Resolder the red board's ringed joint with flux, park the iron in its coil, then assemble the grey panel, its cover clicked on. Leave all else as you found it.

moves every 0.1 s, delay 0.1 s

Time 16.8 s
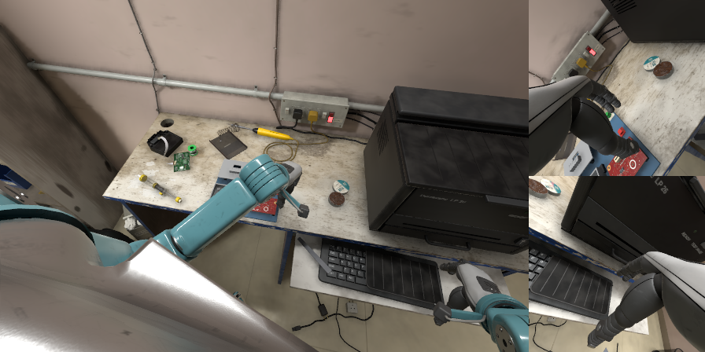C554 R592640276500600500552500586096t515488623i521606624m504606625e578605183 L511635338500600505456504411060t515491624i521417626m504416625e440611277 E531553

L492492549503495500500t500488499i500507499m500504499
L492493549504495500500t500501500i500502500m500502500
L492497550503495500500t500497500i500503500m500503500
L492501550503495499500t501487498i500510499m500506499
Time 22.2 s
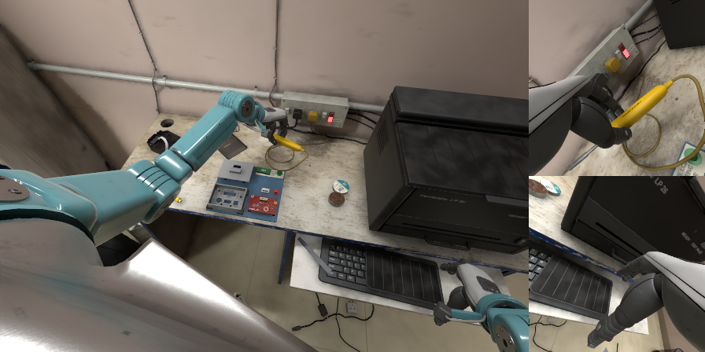C554 R592640276500600500552500586096t515488623i521606624m504606625e578605183 L508635385519598499435512425019t515472624i520439625m504438625e442595310 E531553

L514484466494516494500
L516486466495514495500
L519489464495511496500
L523494461496508497500t501483495
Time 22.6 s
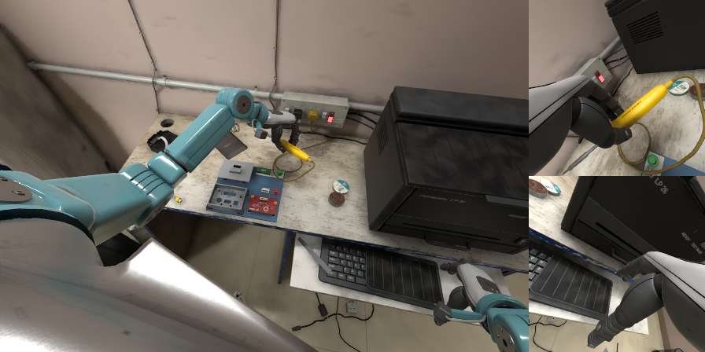C554 R592640276500600500552500586096t515488623i521606624m504606625e578605183 L515629370525596488422513439019t515472624i520439625m504438625e438596308 E531553

L525496460498505498500
L526497460498504499500
L527497460498503500500
L527498460498503500500
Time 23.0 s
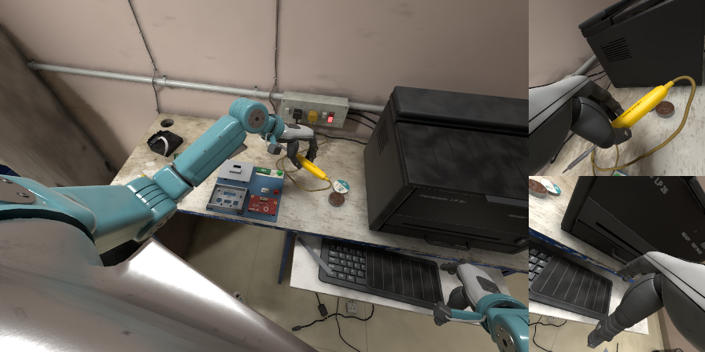C554 R592640276500600500552500586096t515488623i521606624m504606625e578605183 L525627354526595483417513445019t514472624i520439625m504438625e440600303 E531553

L527498459498504499500
L527498459497506497500
L527499460496508496500
L527499461496510495500
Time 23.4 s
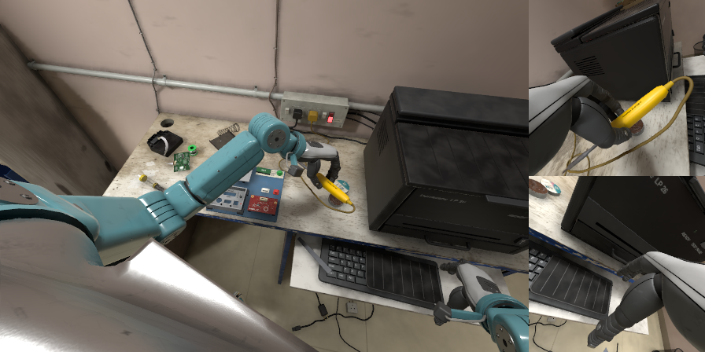C554 R592640276500600500552500586096t515488623i521606624m504606625e578605183 L538626334527593477413513452019t514472624i520439625m504438625e446604297 E531553

L528499460495512495500
L528500461495512495500e511500499
L526501463495511495500e508498503
L522502469496510495500e508498501
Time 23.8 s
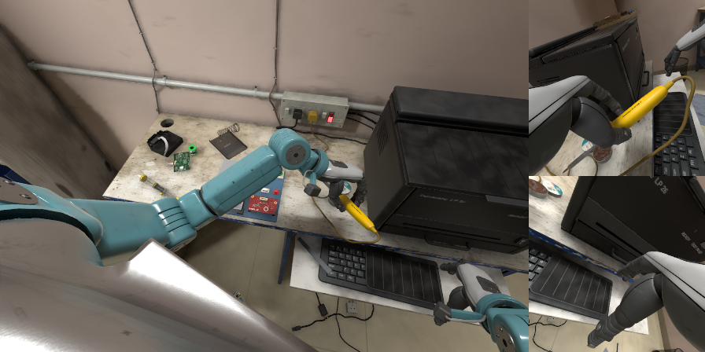C554 R596638274500600500552500585096t515488623i521606624m504606625e582603181 L553624318528590467408516465019t514472624i520439625m504438625e454603295 E531553

L517503475496508496500e507498501
L511504484e503498504
L505504493499502499500e499498505
L501502498e498499503
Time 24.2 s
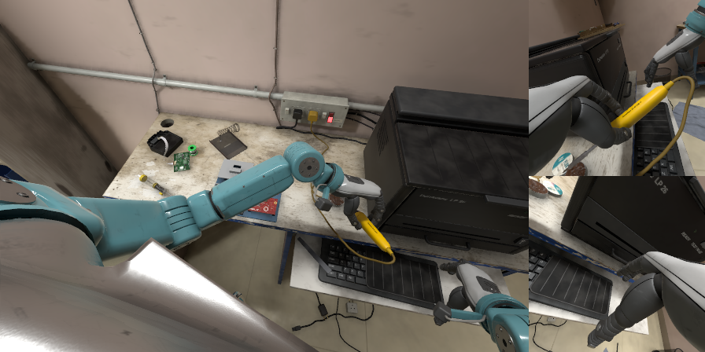C554 R596638274500600500552500585096t515488623i521606624m504606625e582603181 L559626309529587461406519473019t514472624i520439625m504438625e457602296 E531553

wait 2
L500500500
hold
L500502500
L500504499499499500500
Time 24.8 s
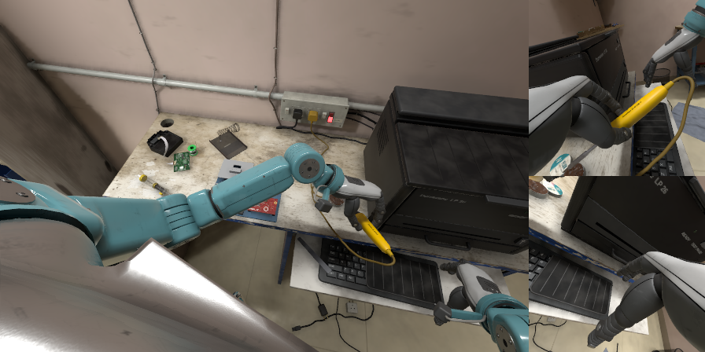C554 R592640276500600500552500586096t515488623i521606624m504606625e578605183 L555628310529587460406519473019t514472624i520439625m504438625e452604297 E531553

L500508498
L499511498499499501500
L499512499499499501500
L500510500
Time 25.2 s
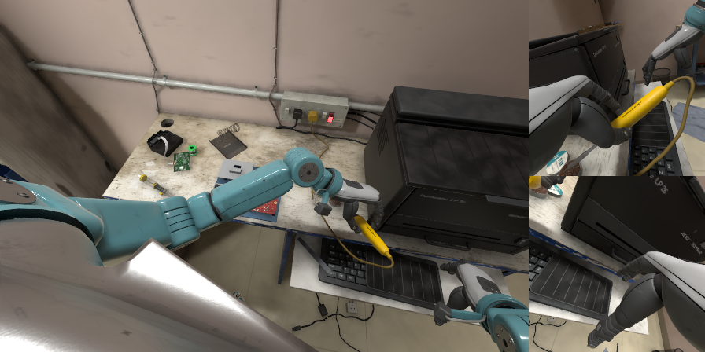C554 R592640276500600500552500586096t515488623i521606624m504606625e578605183 L555631309529587460406518471019t514472624i520439625m504438625e452605296 E531553

L500507500
L500505500
hold
L500501500
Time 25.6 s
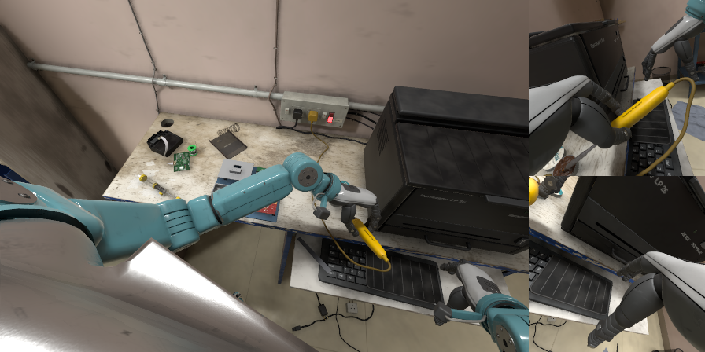C554 R592640276500600500552500586096t515488623i521606624m504606625e578605183 L555634309529587459406518471019t514472624i520439625m504438625e452605295 E531553

L500499500
L500496500
L499491500500499500500
L497485501
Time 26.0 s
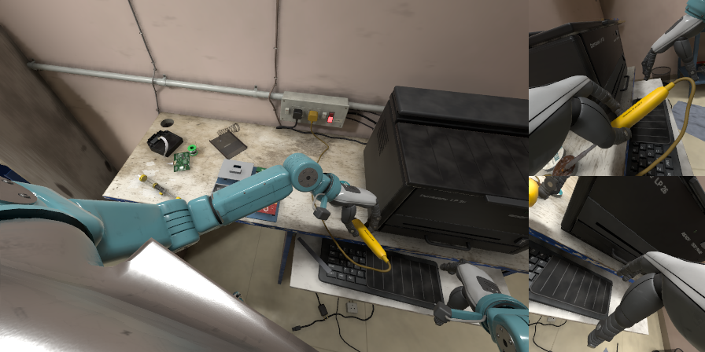C554 R592640276500600500552500586096t515488623i521606624m504606625e578605183 L555634309529587459406518471019t514472624i520439625m504438625e452605295 E531553

L493480502499496502500
L488475504498493504500
L482473506498490506500
L477473508497488507500
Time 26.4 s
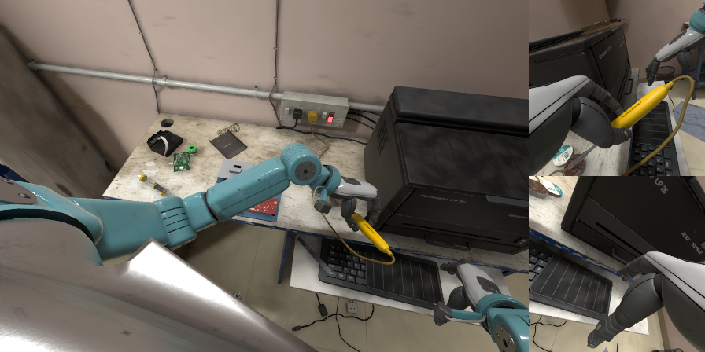C554 R592640276500600500552500586096t515488623i521606624m504606625e578605183 L552626310529587460408515465019t514472624i520439625m504438625e450604296 E531553

L476477509496486508500
L478484509495485508500
L481492508495484508500
L484500508494484507500
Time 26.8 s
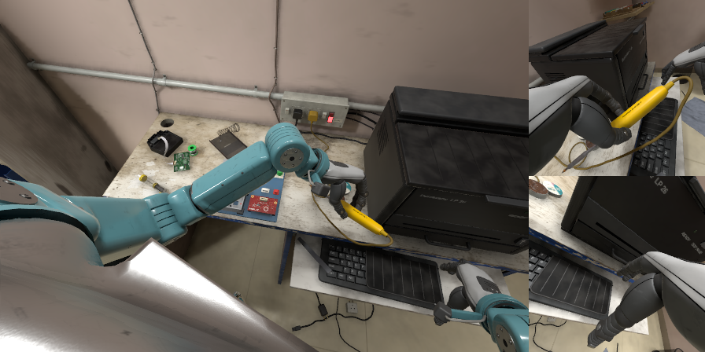C554 R592640276500600500552500586096t515488623i521606624m504606625e578605183 L542617313528588461415503447019t514472624i520439625m504438625e445604297 E531553

L487506508493485507500
L488509508493485507500
L489510508493484507500
L489511508493484506500
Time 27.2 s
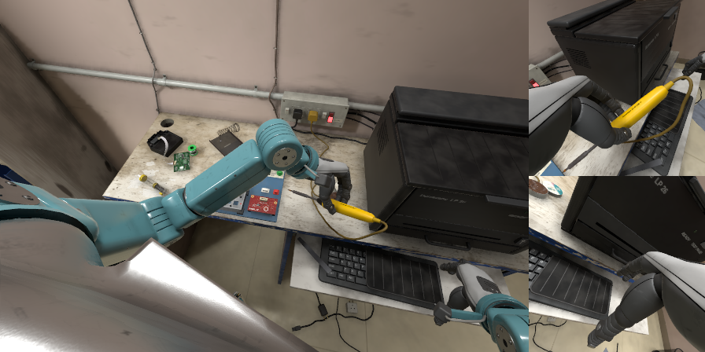C554 R592640276500600500552500586096t515488623i521606624m504606625e578605183 L536619317528587459432488427019t514472624i520439625m504438625e444605295 E531553

L489512507494485505500
L491514507494487505500
L493515505495490504500
L495515504497493503500
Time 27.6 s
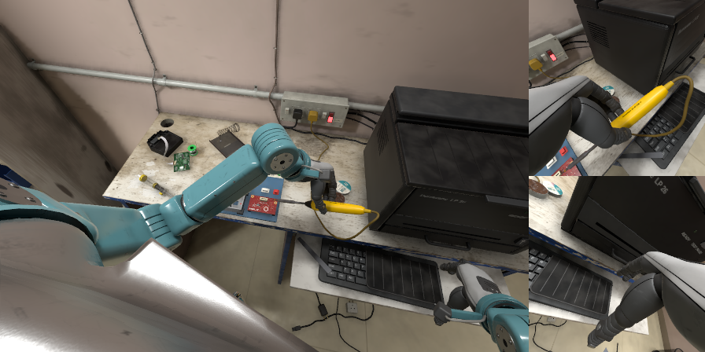C554 R592640275500600500552500586096t515488623i521606624m504606625e578605183 L532624320530585457450476417019t514472624i520439625m504438625e443607292 E531553

L497512502499496502500
L499509501
L500506500
L500503500500500500500
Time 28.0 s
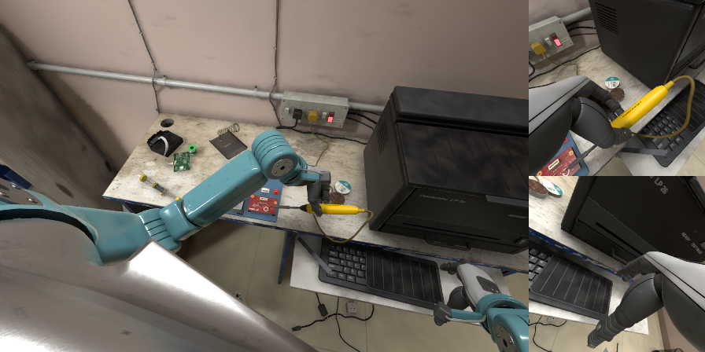C554 R592640276500600500552500586096t515488623i521606624m504606625e578605183 L531628321531585457455473415019t514472624i520439625m504438625e443607290 E531553

hold
hold
hold
L499501501
L499504501
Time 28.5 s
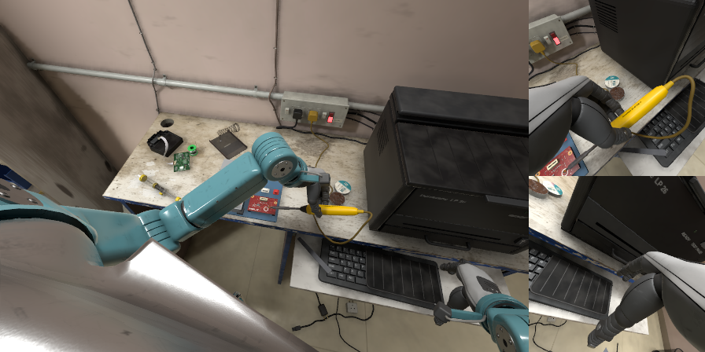C554 R592640276500600500552500586096t515488623i521606624m504606625e578605183 L530629321531585457455473415019t514472624i520439625m504438625e443607290 E531553

L499506501
L501507500
L501505499
L501503498
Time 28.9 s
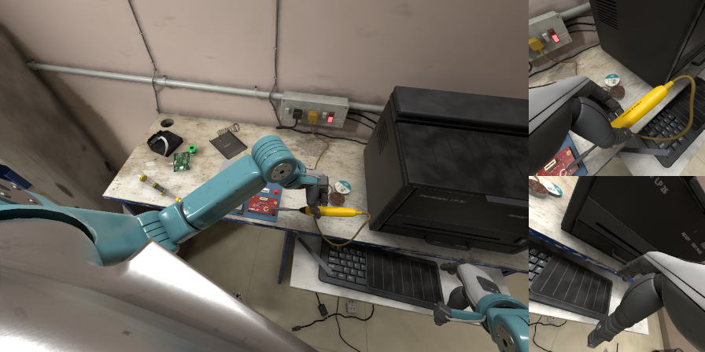C554 R592640276500600500552500586096t515488623i521606624m504606625e578605183 L530632321531585457455473415019t514472624i520439625m504438625e442608290 E531553

hold
hold
L500500500
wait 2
L499498501
L499496502
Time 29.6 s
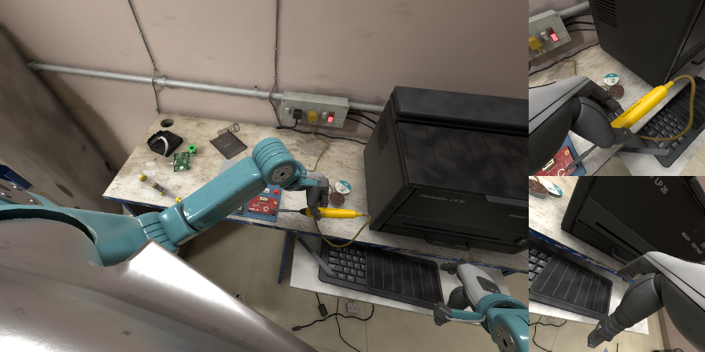C554 R592640276500600500552500586096t515488623i521606624m504606625e578605183 L531632321531585457455473415019t514472624i520439625m504438625e442608289 E531553

L499497503
L500500502
L501503500
L501504499
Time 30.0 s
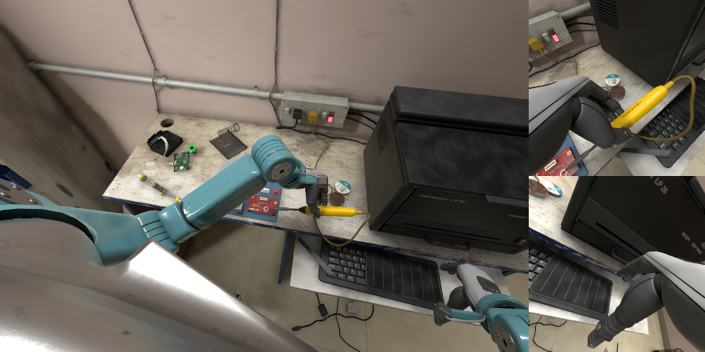C554 R592640276500600500552500586096t515488623i521606624m504606625e578605183 L530632321531585457455473415019t514472624i520439625m504438625e442608290 E531553

hold
hold
hold
hold
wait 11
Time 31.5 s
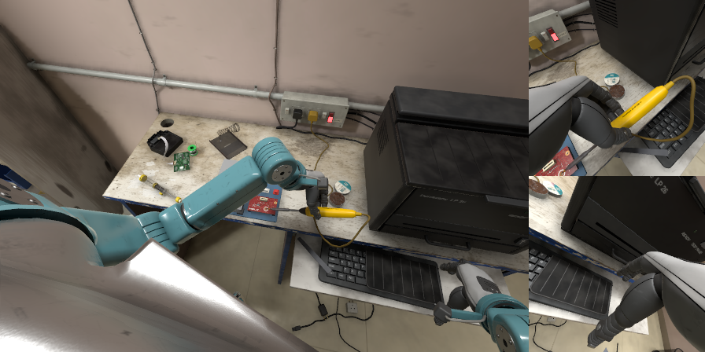C554 R592640276500600500552500586096t515488623i521606624m504606625e578605183 L531633321531585457455473415019t514472624i520439625m504438625e442608289 E531553

hold
hold
hold
hold
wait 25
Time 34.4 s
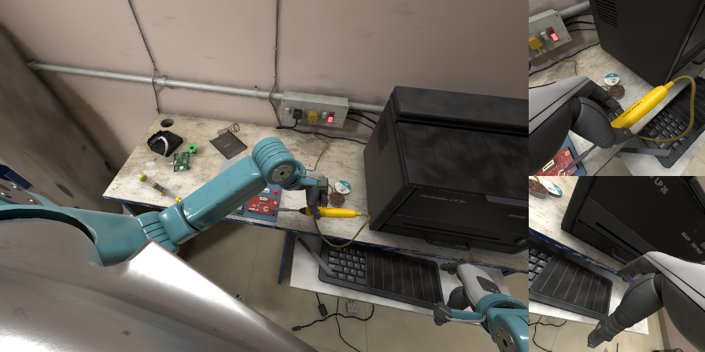C554 R592640276500600500552500586096t515488623i521606624m504606625e578605183 L531633321531585457455473415019t514472624i520439625m504438625e442608289 E531553

hold
hold
hold
hold
hold
hold
hold
hold
hold
hold
hold
hold
hold
hold
hold
hold
Lt502482495m500504499
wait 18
L500497500
L500494501
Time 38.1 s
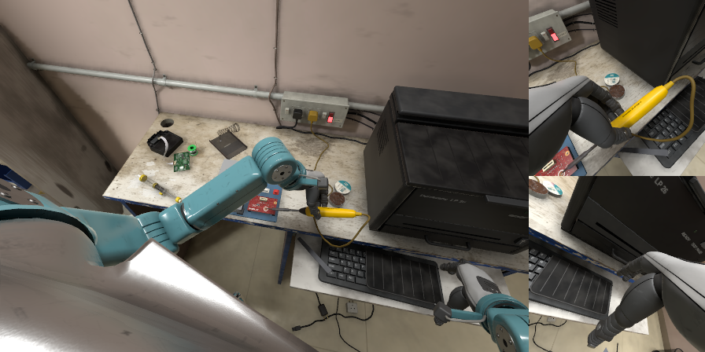C554 R592640276500600500552500586096t515488623i521606624m504606625e578605183 L531632321531585457455473415019t514472624i520439625m504437625e442608289 E531553

L499489507501498500500
L498484515503495501500
L496481526506492503500
L494480535508490504500
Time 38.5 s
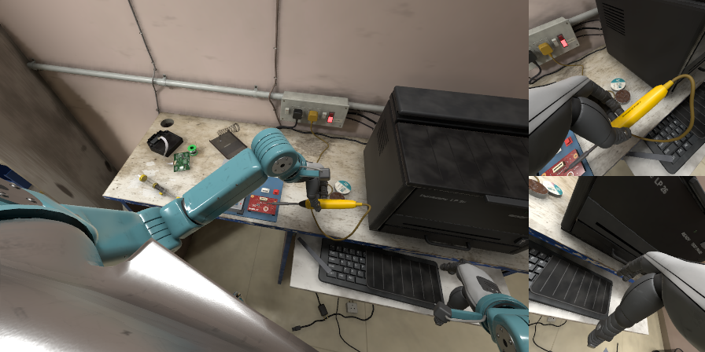C554 R592640276500600500552500586096t515488623i521606624m504606625e578605183 L530626327532587463461476411019t514472624i520439625m504437625e444606293 E531553

L493481541508489504500
L492483544508489503500
L491487547508491501500
L490490548507493499500
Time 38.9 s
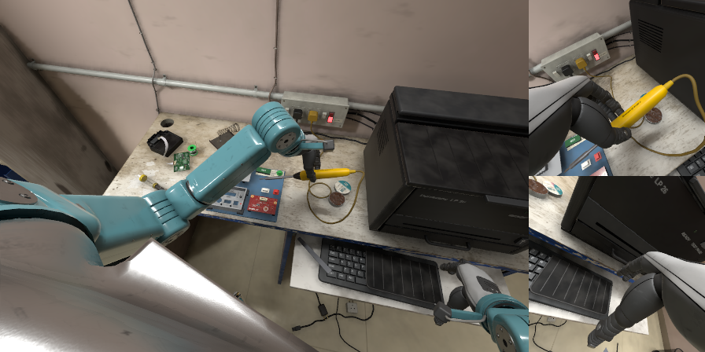C554 R592640276500600500552500586096t515488623i521606624m504606625e578605183 L526619346532592478476486404019t514472624i520439625m504437625e446602300 E531553

L490492549506494498500
L490494549506494497500
L490495549506495497500
L490495549506495497500
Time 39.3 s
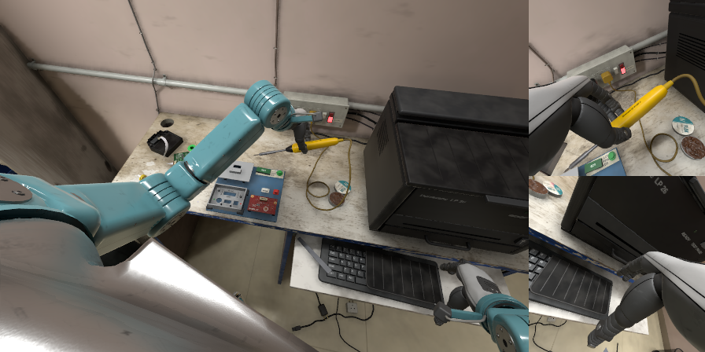C554 R592640276500600500552500586096t515488623i521606624m504606625e578605183 L523617365537592487482493402019t514472624i520439625m504437625e446599305 E531553

L489495549506494497500
L489496549506494497500
L490497547506494497500
L490498543506494497500
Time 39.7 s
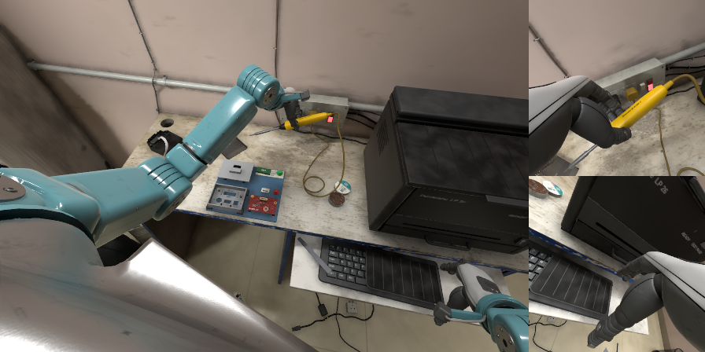C554 R592640276500600500552500586096t515488623i521606624m504606625e578605183 L518615386541591497490502401019t514472624i520439625m504437625e447594311 E531553

L489501534505495497500
L488505524503497498500
L490506512
L493505505
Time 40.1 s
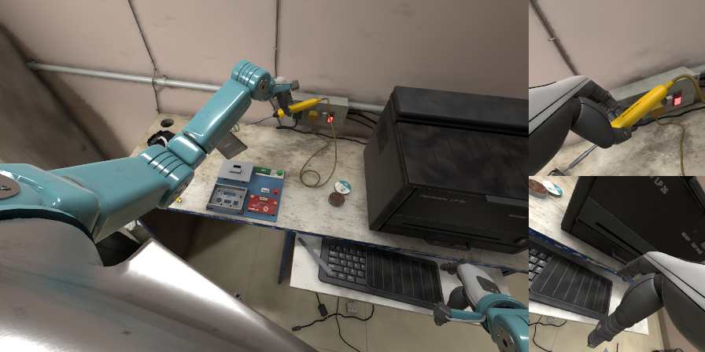C554 R592640276500600500552500586096t515488623i521606624m504606625e578605183 L514616399544590505496507400019t514472624i520439625m504437625e448591315 E531553

L497503501501499500500
hold
hold
hold
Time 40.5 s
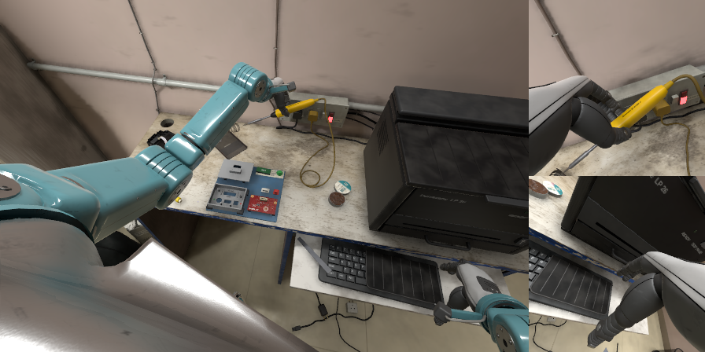C554 R592640276500600500552500586096t515488623i521606624m504606625e578605183 L513617399544590506497508400019t514472624i520439625m504437625e447591315 E531553

hold
L497501500
L494503500
L489505501500499501500
L487506501
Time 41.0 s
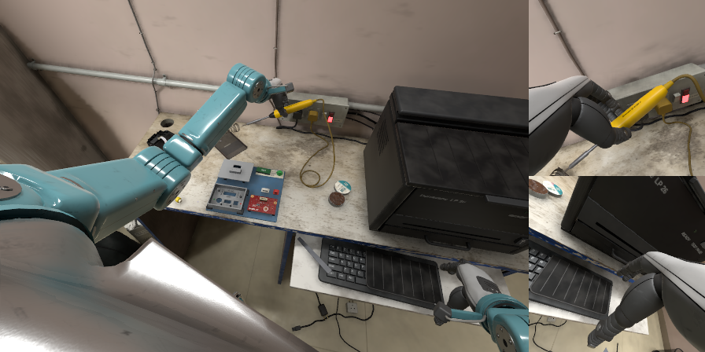C554 R592640276500600500552500586096t515488623i521606624m504606625e578605183 L511618399544590506497508400019t514472624i520439625m504437625e447591314 E531553

L485507502
L483508502
L480510502
L478510502
